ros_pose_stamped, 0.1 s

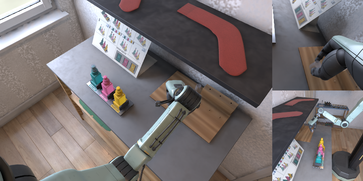R 616 206 113, 2 1 -100, 55 84 2, 11, tips 19 34 149, 21 75 151, 8 53 78, -13 49 70. Base. Camera 237 -91 888, 30 46 -83, 83 -56 -1
pose: {position: {x: 0.6157, y: 0.2057, z: 0.1127}, orientation: {x: 0.285, y: 0.959, z: 0.008, w: 0.007}}
gripper: {position: 0.0110}
thumb: {thumb_x: 0.0195, thumb_y: 0.0340, thumb_z: 0.1489}
index: {index_x: 0.0208, index_y: 0.0755, index_z: 0.1506}
middle: {middle_x: 0.0083, middle_y: 0.0526, middle_z: 0.0781}
ring: {ring_x: -0.0134, ring_y: 0.0495, ring_z: 0.0702}
base: {forward: 0.0000, left: 0.0000, turn_left: 0.000}

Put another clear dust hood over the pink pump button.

pose: {position: {x: 0.5835, y: 0.2477, z: 0.1298}, orientation: {x: 0.284, y: 0.959, z: 0.009, w: 0.003}}
gripper: {position: 0.0000}
thumb: {thumb_x: 0.0204, thumb_y: 0.0433, thumb_z: 0.1470}
index: {index_x: 0.0220, index_y: 0.0674, index_z: 0.1483}
middle: {middle_x: 0.0082, middle_y: 0.0531, middle_z: 0.0771}
ring: {ring_x: -0.0134, ring_y: 0.0503, ring_z: 0.0681}
